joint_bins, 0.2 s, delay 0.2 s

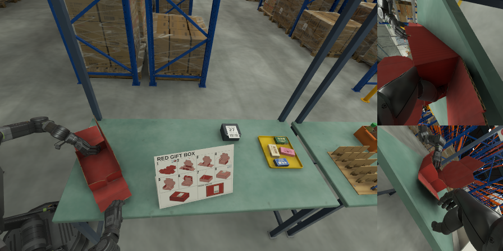R joints 37 60 -4 82 116 -81 -86, 517 -390 47, 43 32 -84, 10 91 40, 46, tips 15 17 124, 21 78 126, 4 77 125, -13 78 122, -27 76 109. L joints 64 35 -56 119 44 -67 -40, 536 53 25, 75 9 -66, 1 99 15, 0, tips 15 -41 123, 21 -54 126, 3 -51 123, -12 -49 120, -27 -50 108. Torso joints 174. Base. Camera 539 -802 1014, 45 54 -71, 82 -56 9

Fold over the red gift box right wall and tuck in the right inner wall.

144 116 120 95 136 105 126 71 128 131 128 128 123 128 128 122 128 128 126 128 128 126 128 128 128 128 128 128 128 128 0 128 128 128 128 128 128 128 128 128 128 128 128 128 128 128 128 128 128 128
